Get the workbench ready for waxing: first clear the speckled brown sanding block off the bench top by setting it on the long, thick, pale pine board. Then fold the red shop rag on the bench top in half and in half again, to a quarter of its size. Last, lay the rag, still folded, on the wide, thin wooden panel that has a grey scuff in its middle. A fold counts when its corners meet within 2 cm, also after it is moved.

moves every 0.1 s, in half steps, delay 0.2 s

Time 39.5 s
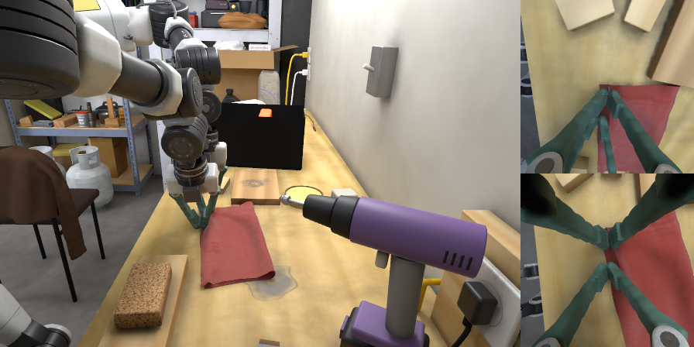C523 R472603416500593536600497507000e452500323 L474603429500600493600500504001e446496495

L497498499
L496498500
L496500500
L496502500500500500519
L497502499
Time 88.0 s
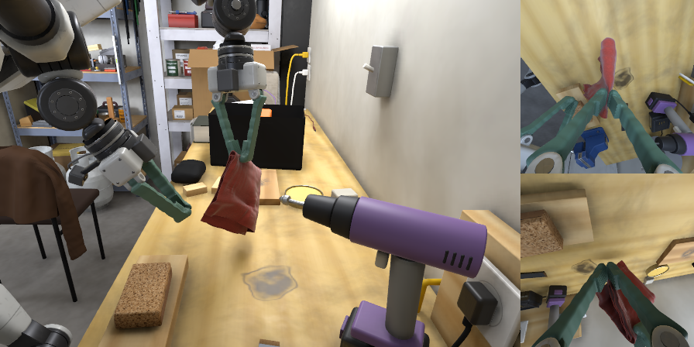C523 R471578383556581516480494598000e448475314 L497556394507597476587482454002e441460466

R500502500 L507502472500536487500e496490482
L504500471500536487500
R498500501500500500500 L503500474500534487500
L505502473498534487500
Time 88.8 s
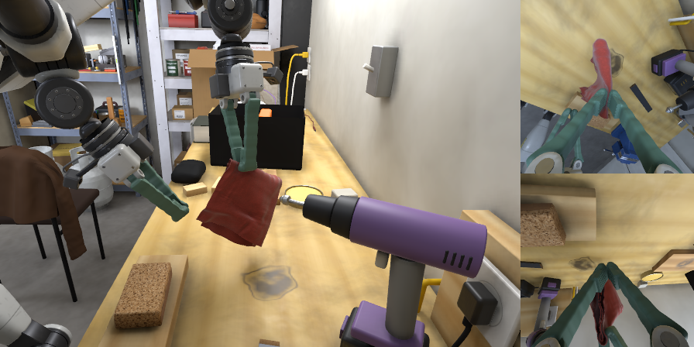C523 R470578383557581515474500597000e448475316 L499556383511595471547470417002e441460459

L504500471500534487500
L506500475500534487500
L506502477501532488500e505510487
L505502478501528488500e505512488
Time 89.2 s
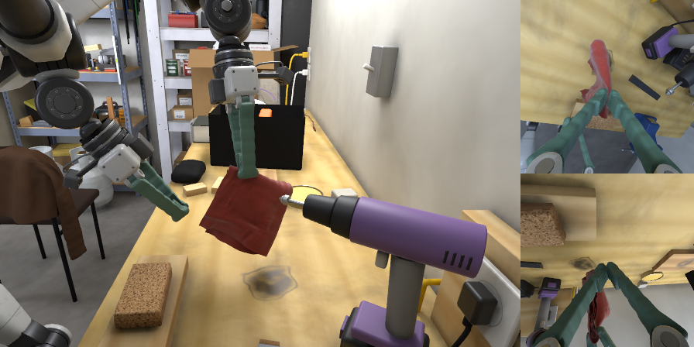C523 R470578383557581515474500597000e448474316 L500556376513594469520467408002e441460455

L503500483500520491500
L501498488501512493500
L500498496501506497500
hold
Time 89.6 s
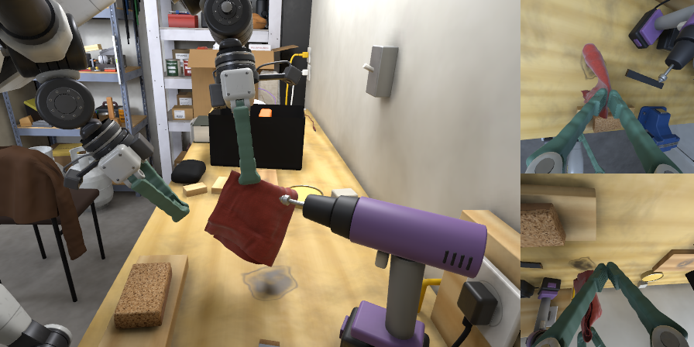C523 R470578383557581515474500597000e448475316 L501557372514594468500467406002e441461453

hold
hold
hold
hold
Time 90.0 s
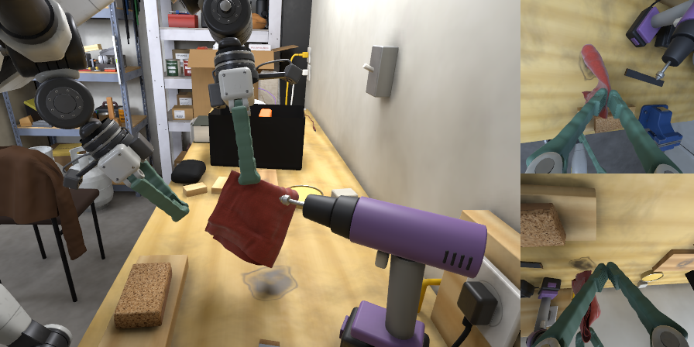C523 R470578383557581515474500597000e448475316 L501557372514594468498468405002e441461453

hold
hold
hold
hold
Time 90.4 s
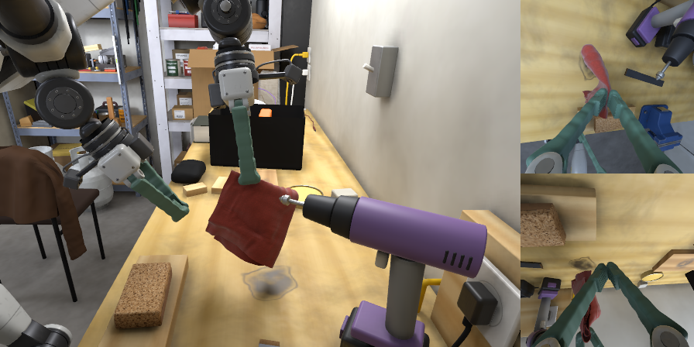C523 R470578383557581515474500597000e448475316 L501557372514594468498468405002e441461453

hold
hold
hold
hold
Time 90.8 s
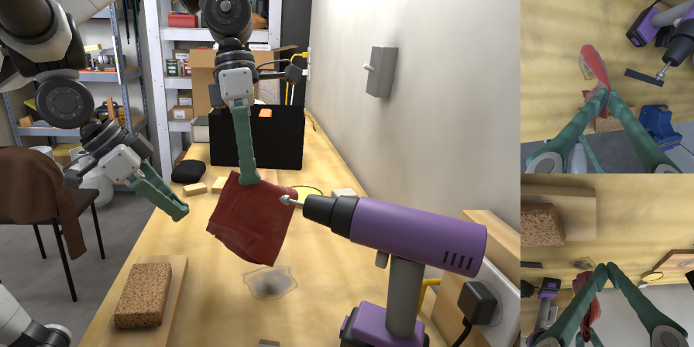C523 R470578383557581515474500597000e448475316 L501557372514594468498468405002e441461453

hold
hold
hold
hold
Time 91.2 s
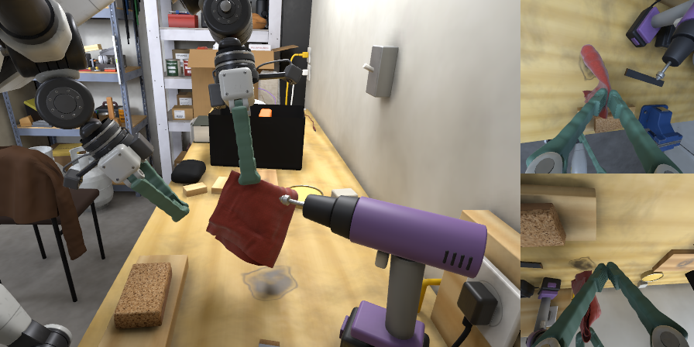C523 R470578383557581515474500597000e448475316 L501557372514594468498468405002e441461453

hold
hold
hold
hold
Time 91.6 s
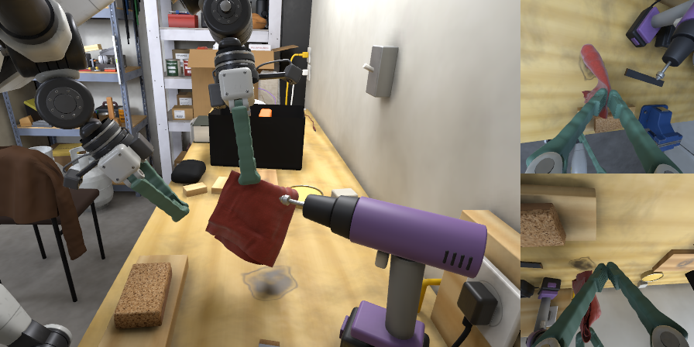C523 R470578383557581515474500597000e448475316 L501557372514594468498468405002e441461453

hold
Re507520492
Re512536488
Re511536486
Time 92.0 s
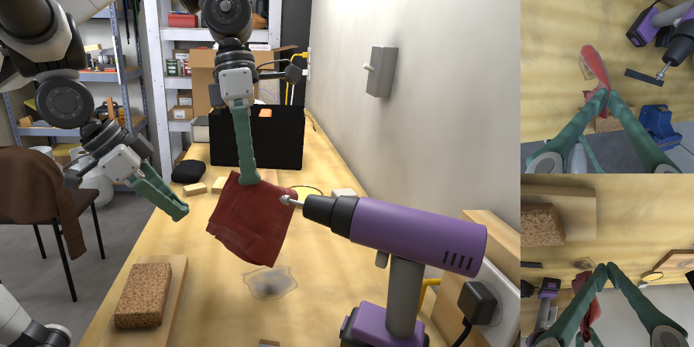C523 R470578383557581515474500597000e448476315 L501557372514594468498468405002e441461453

R504504503501500497500 L500502500
R510508511501500493500
R519516526503500488500e499502538 L498504496
R536528542507498479500e497500562 L499504489
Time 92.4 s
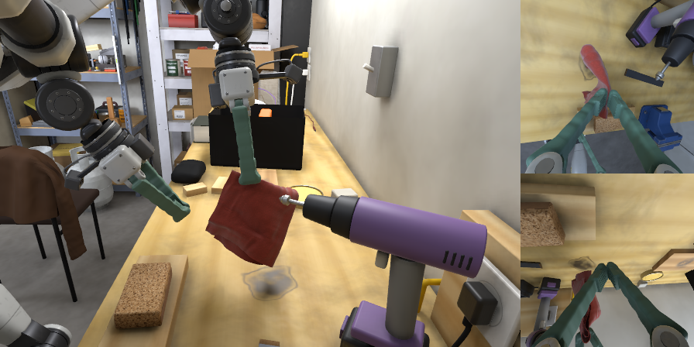C523 R471579384558580516474500597000e450482315 L501557372514594468498468405002e441461453

R549536554508498471500e504538567 L500506482
R557540561508498467500e513600549 L502508477
R557544561511498468500e515630522 L502514486
R559544551510498471500e505610511 L501516511
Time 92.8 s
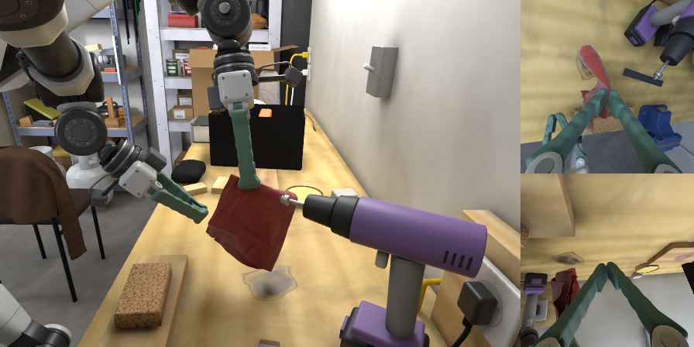C523 R481586396572566520473500596000e451492327 L501558368514594468498468405002e442462449

R557538539507498474500e499570507 L501512533
R552532528506500479500e501530511 L498512546
R549526518505500487500 L500512549
R547524515504498489500 L499516547
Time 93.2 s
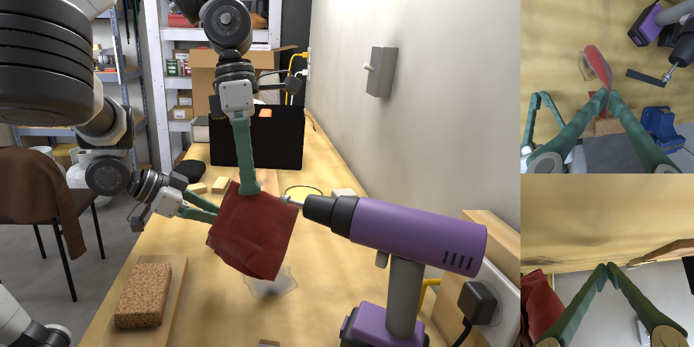C523 R494595405583550523473500596000e452508330 L501561374514594468498467405002e443463454

R544522512504498489500e497502512 L500518547
R536516509505498491500e498512501 L500516547
R522512505e500512496 L501514542e505514542
R510506502e501504497 L500512536e508518539
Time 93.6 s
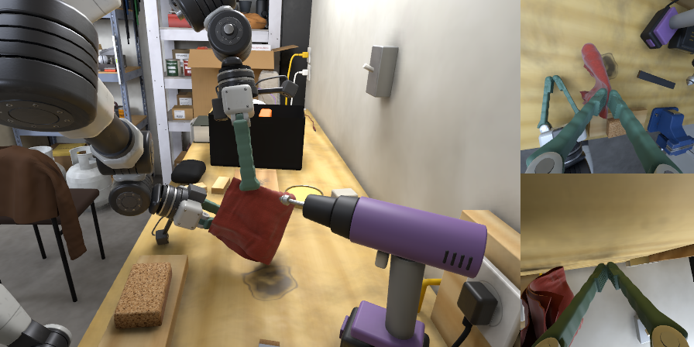C523 R503600408587543525473500596000e451510333 L501565384514594467498467405002e443463463

L499508525
L499504512
R497500499499500498500
hold
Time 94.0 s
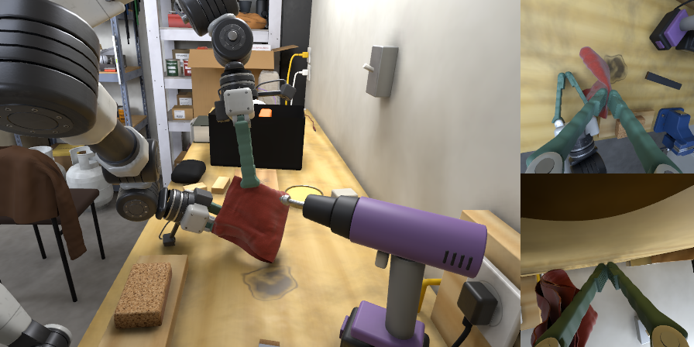C523 R505601408587543525472500596000e451510333 L501567390514594467498467406002e444466469

hold
hold
hold
hold
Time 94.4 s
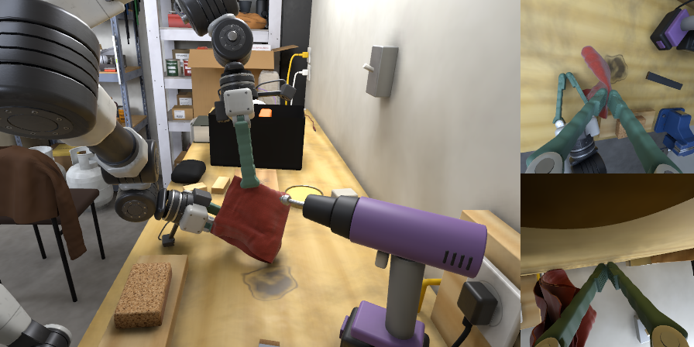C523 R504601408587542525472501596000e451510333 L501567390514594468498468405002e444466469

hold
hold
hold
hold
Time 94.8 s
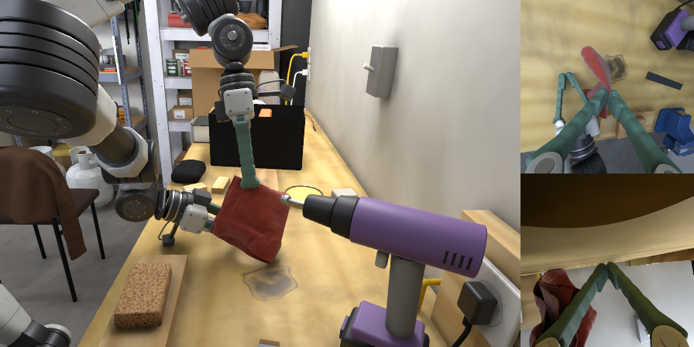C523 R504600408587542525472500596000e451510333 L501567390514594468498468405002e444466469

hold
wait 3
L501504511
L502506523
R501500502 L502508532
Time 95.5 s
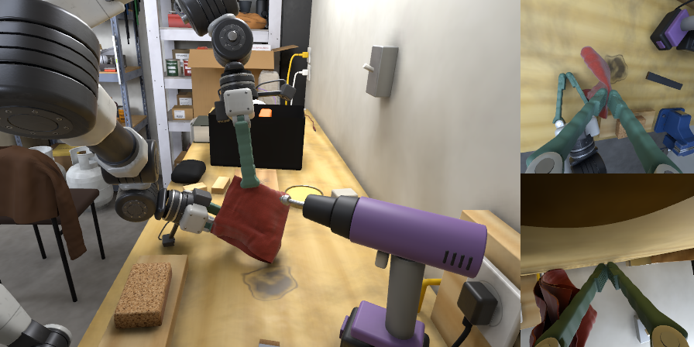C523 R504600408587542525472500596000e451510333 L501567391514594468498468405002e444466470

L501510539
L502512541
L501512539
L501512539
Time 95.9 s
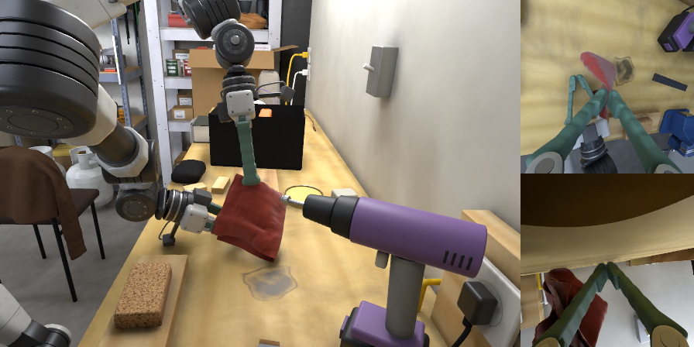C523 R504600408587542525472501596000e451510333 L502569399514594467498467405002e443467476

L502512541e500520536
L502514541e500522536
R500500500 L503520538
L501522535
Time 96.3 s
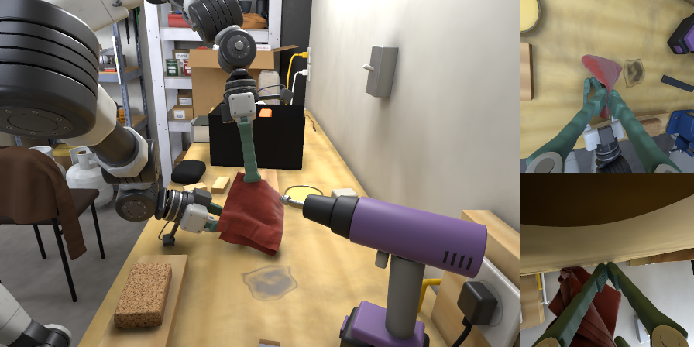C523 R504601408587542525472500596000e451510333 L502572408514594467498467405002e443470484

L500526531
L501530529
L502532526
L502532526497500499500e501528524
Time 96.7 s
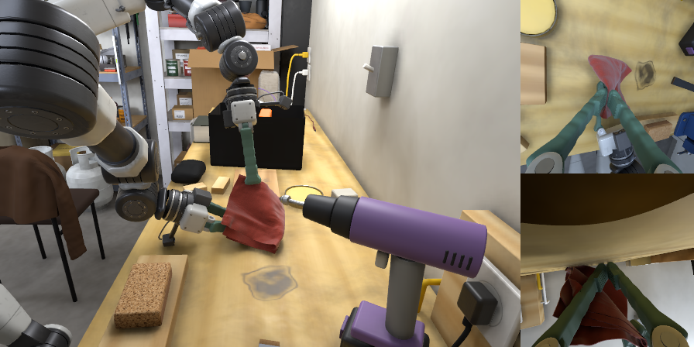C523 R504600408587542525472500596000e451510333 L502578415514594468498468405002e442474489

L500534527e501540533
L500534527
L499534525
L500532522
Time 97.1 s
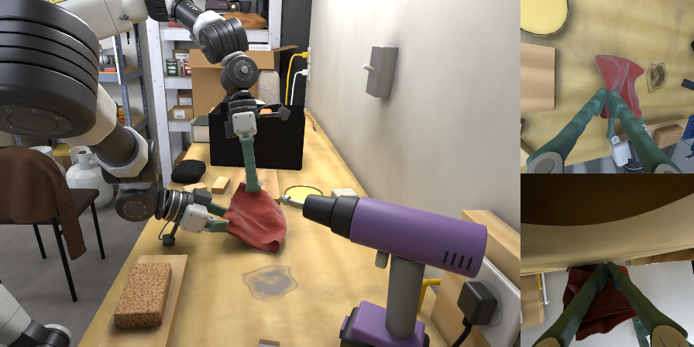C523 R504600408587542525472501596000e451510333 L503585421514593466498466406002e442481495

L501530520
L501530520
L500530518
L499526516
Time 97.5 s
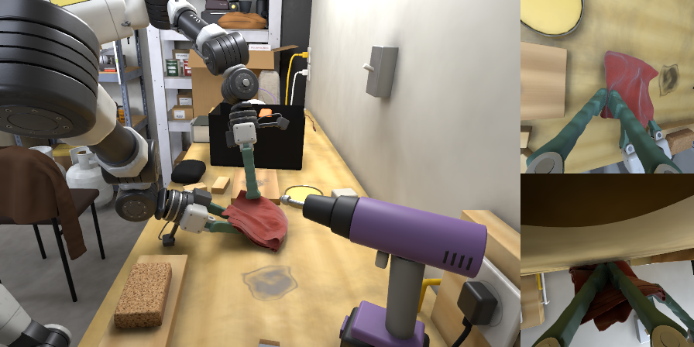C523 R504600408587542525472500596000e451510333 L503592426514593467498466406002e442485497

L500526513
L500528513e500532513
L500526513
L500524513
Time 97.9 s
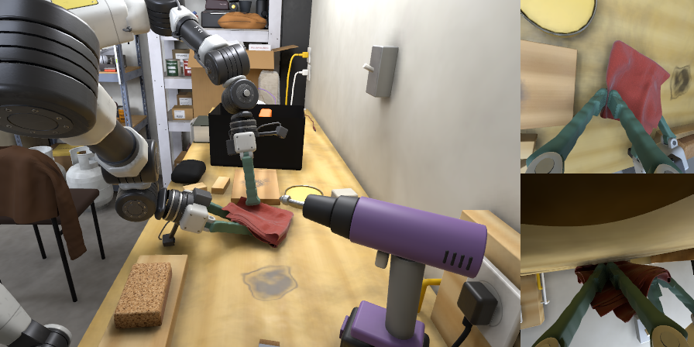C523 R504600408587542525472500596000e451510333 L503598429514593467498466406002e442490500

L500518509
L500510504
hold
hold
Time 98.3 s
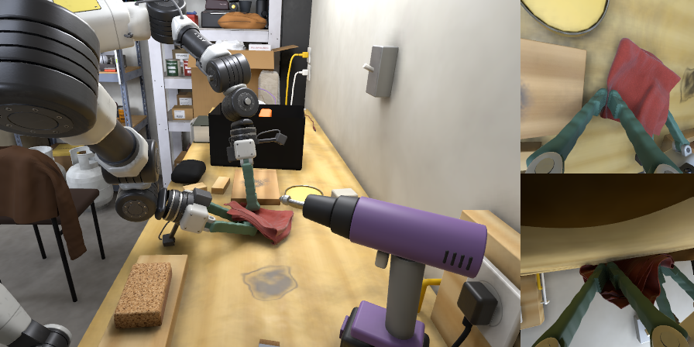C523 R504600408587542525472501596000e451510333 L503602431514593466498466406002e442493501

hold
R497500495501500502500
R496500487
R494500483499498503500
R494500483497498504500
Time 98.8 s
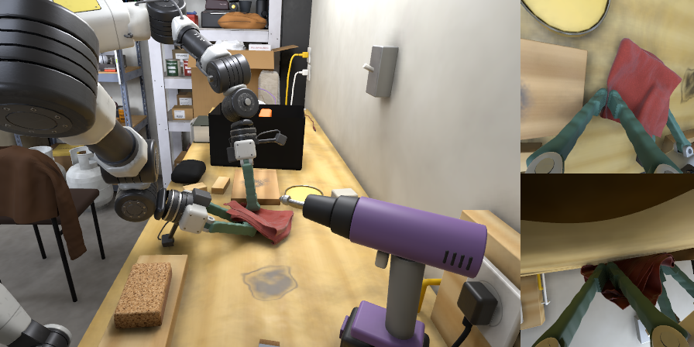C523 R504600407587543525472500596000e451510332 L503602431514593466498466406002e442493501

R494500483
R494502483500500504500
R492500484500498504500
R493500481500498504500
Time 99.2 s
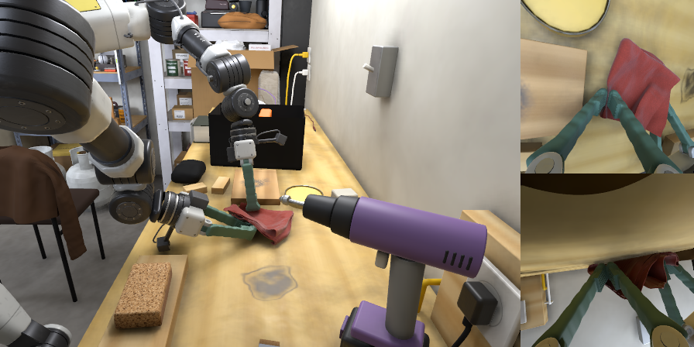C523 R502601403585545526471500596000e452508328 L503602431514593466498466406002e442493501

R492500479498498505500
R490500480498498505500
R489500483498498505500
R489500481498498505500
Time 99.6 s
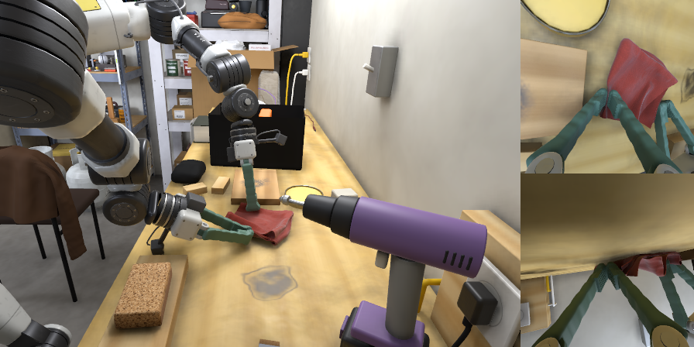C523 R500600399583549527470500595000e452504324 L503602431514593466498466406002e442493501

R489500481498498505500
R490500480498498505500
R491502482498498505500e502494477
R490500485498498505500e502500472
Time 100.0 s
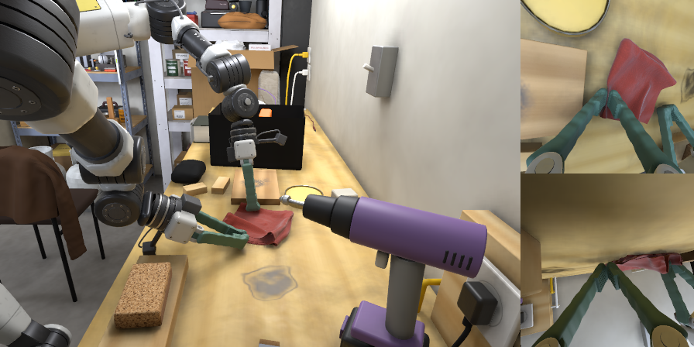C523 R498600394581552527468500595000e453502320 L503602431514593466498466406002e442493501

R494500492
hold
hold
R500496500502502504540
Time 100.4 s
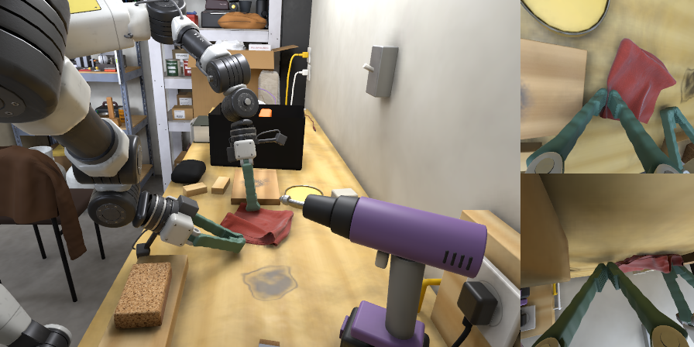C523 R497600392579554528467500595000e453502317 L503602431514593467498466406002e442493501

R500492500506502508540
R500488500512504512540
R497484499517508516540
R496482500519510522540
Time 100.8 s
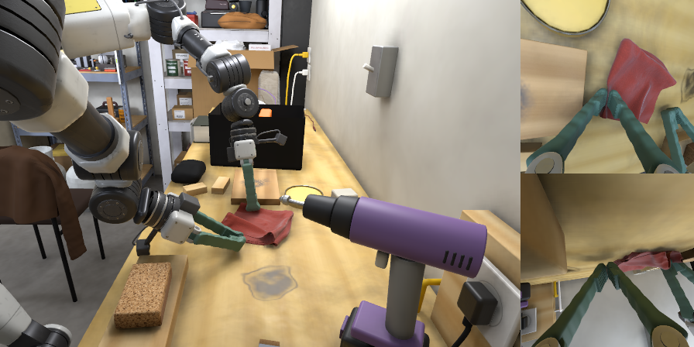C523 R497599392577557529469493595010e453500313 L503602431514593466498466406002e442493501

R497484499520512523540
R495488498522512523538
R492492497523512524500
R491492495523514524500
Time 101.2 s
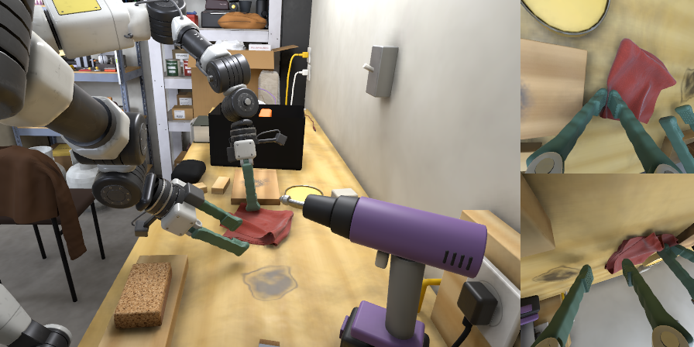C523 R496595392569565532481474595067e452500304 L503602431514593466498466406002e442493501

R490492498523516524500
R490492498521514525500e493500472
R492492497519514526500e495494471
R492490497519516526500
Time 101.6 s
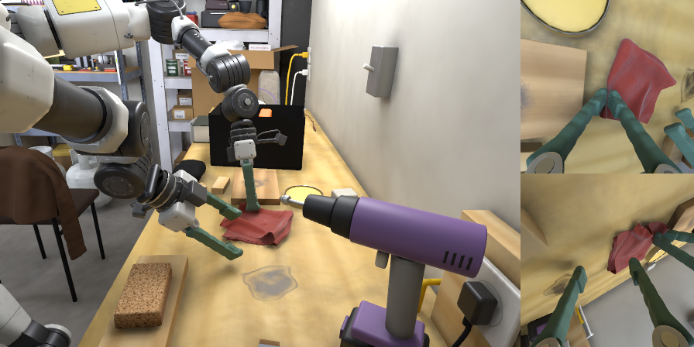C523 R493594391560571536498456590076e451500296 L503602431514593466498466406002e442493501

R491490495519516526500
R491492495519516526500
R492492497518518527500
R491492500518518527500
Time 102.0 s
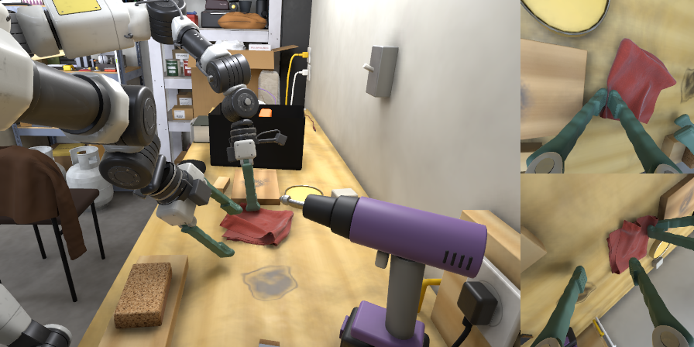C523 R492592391550576541519444581076e450501290 L503602431514593466498466406002e442493501

R491494500519516526500
R493500499519516526500
R497502499519516526500e493514477
R496504502519516526500
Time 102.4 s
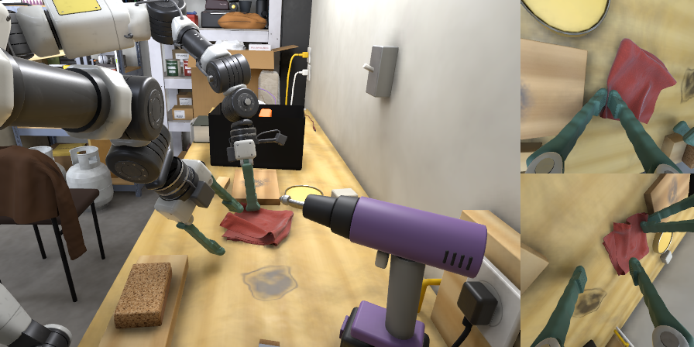C523 R490590391540579546541440568076e449504285 L503602431514593466498466406002e442493501

R495504504519518526500
R495504504519518526500
R496504502519516526500
R496504502518516527500
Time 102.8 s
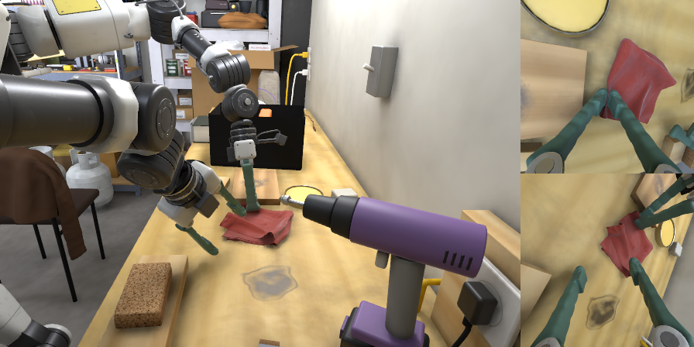C523 R489591391531579553561441552076e447508280 L503602431514593466498466406002e442493501

R495506503518516527500
R496504502518516527500
R496504502516516528500e495518489
R497504504516516528500
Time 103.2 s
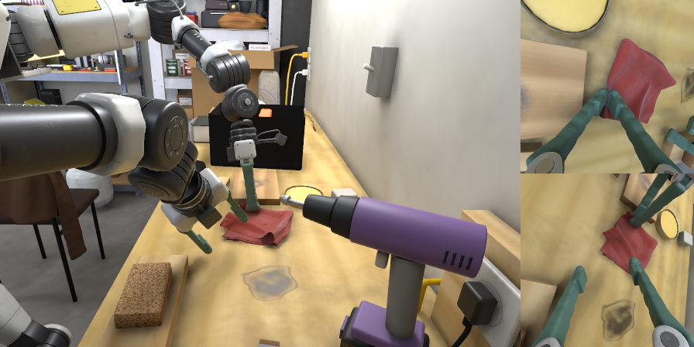C523 R488592392521577561579450536076e445514277 L503602431514593466498466406002e442493501

R495506504515516531500
R496504502515516531500 L500500500
R496504502514516529500
R496504502512514530500
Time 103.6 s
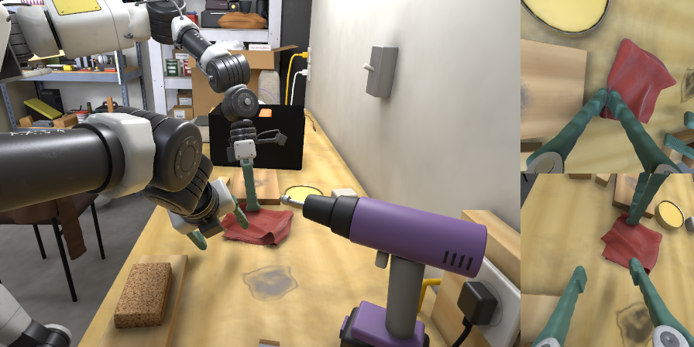C523 R487593392512573567592466520076e444519275 L503602431514593466498466406002e442493501

R495504503513514531500
R497504504512514530500
R496506502509512527500e496514502
R497500504507508519500
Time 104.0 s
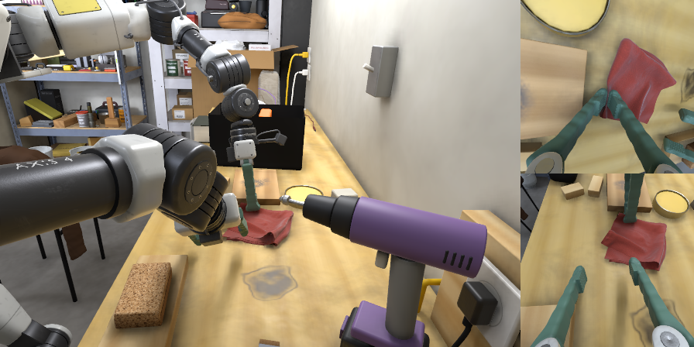C523 R486594393504568573599487507076e443524274 L502602431514593466498466406002e442493501

R498500501505504511500
R498502501503502505500
hold
hold
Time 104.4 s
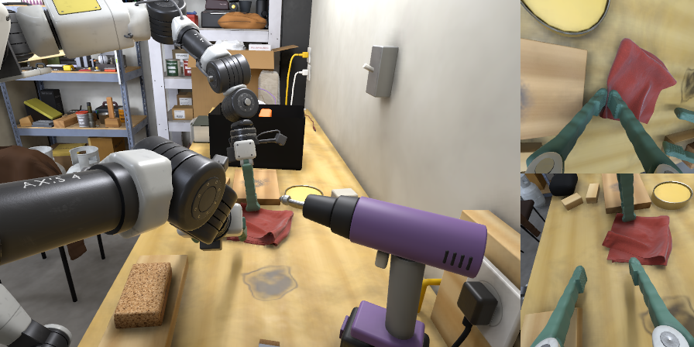C523 R486594393500565576600497502076e443526275 L502603431514593466498466406002e442493501

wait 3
R501498502498502501500
R502494504494508501500
R502486508490514503500
R501480511488520503500
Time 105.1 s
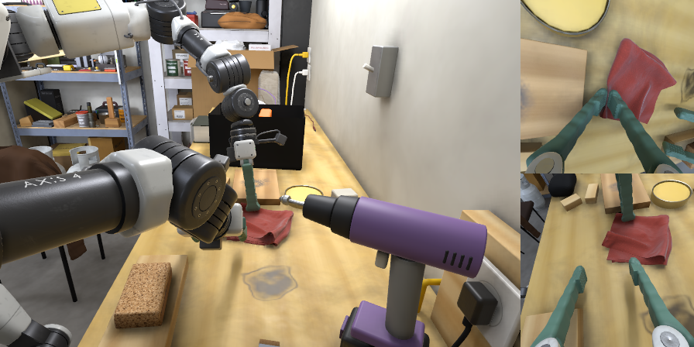C523 R486594393502567574600498500076e443525275 L503602431514593466498466406002e442493501

R502478513486524503500
R502476513486526503500
R503476514487528502500
R501476515487528502500e516470528
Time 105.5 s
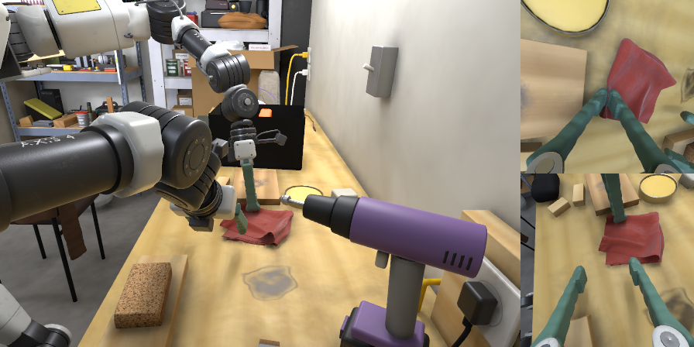C523 R486589396512574566598500482076e445521278 L502602431514593466498466406002e442493501

R503474514487528502500e517466534
R503476514489528501500e517468539
R503476514491530500500
R502480513490530498500
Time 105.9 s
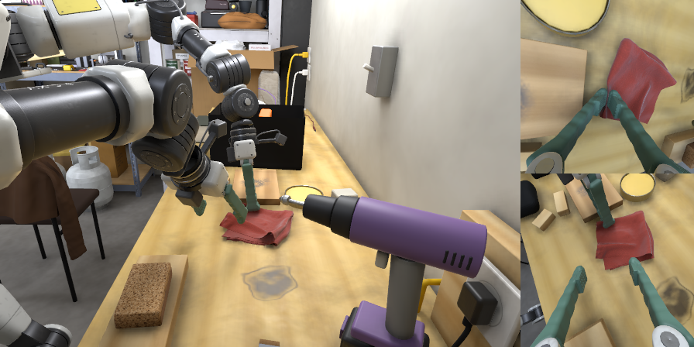C523 R487583399525579556592498461076e448514285 L503602431514593466498466406002e442493501

R502482513494528496500
R501490511496528495500
R501498506499526494500
R503506505501526493500
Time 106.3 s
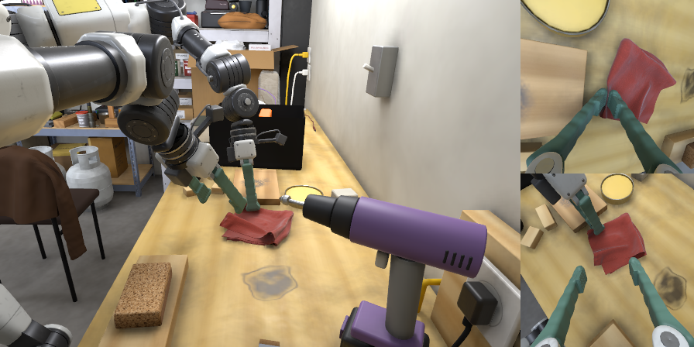C523 R487580402538581545581494442076e451510294 L502602431514593466498466406002e442493501

R502512504503526492500
R502516504504524489500
R501520502505522488500
R501520502505522488500e502514528
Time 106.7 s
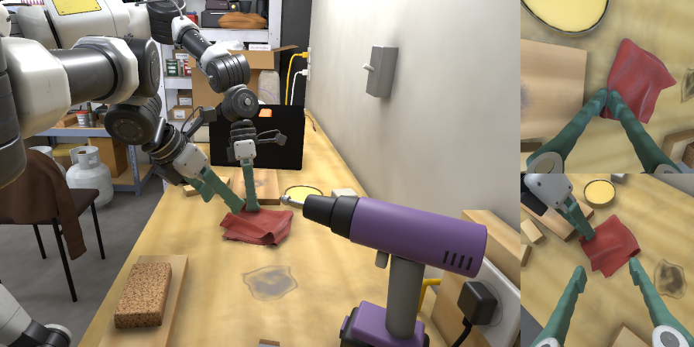C523 R488582403551577538568490427076e452512301 L502602431514593466498466406002e442493501

R503518501507522488500e500516531
R502518504507522488500e501522533
R501520502507522488500e500528536
R503518501509520487500e498528532
